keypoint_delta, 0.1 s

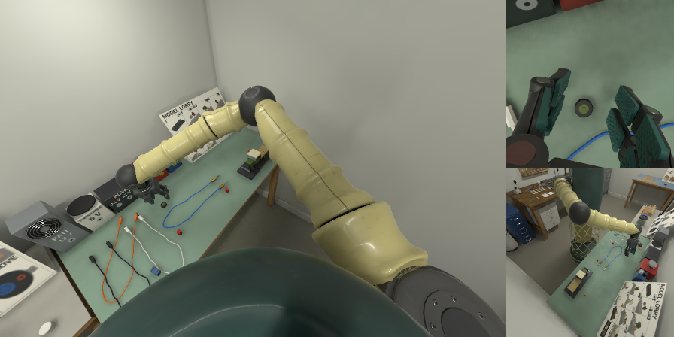R -435 669 421, -10 96 27, 93 -1 36, 55. Base. Camera 1488, 0 75 66, 100 0 0

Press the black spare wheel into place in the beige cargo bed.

R501508499510500505488500496 B500500500
